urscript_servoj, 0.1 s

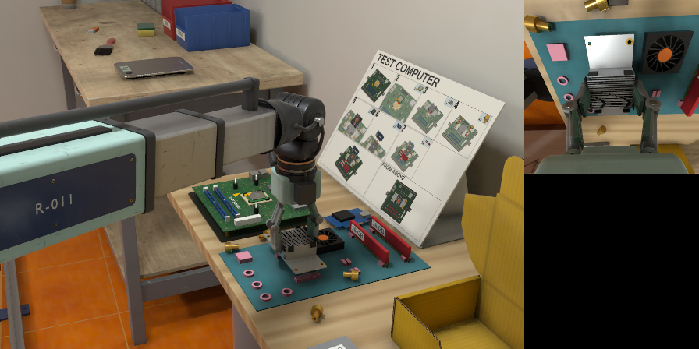R joints -31 83 112 112 0 -83 -59, 628 351 49, -1 0 -100, 100 0 -1, 57. Torso joints 695. Base. Camera 205 -542 628, 34 84 -42, 93 -38 -1
servoj([-0.5452, 1.4436, 0.112, 0.112, 0.0010, -1.4495, -1.0246])
rq_move(103)
set_torso([0.695])
set_base([0.000, 0.000, 0.0000])

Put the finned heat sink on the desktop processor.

servoj([-0.6031, 1.4832, 0.126, 0.126, 0.0009, -1.4895, -0.9665])
rq_move(129)
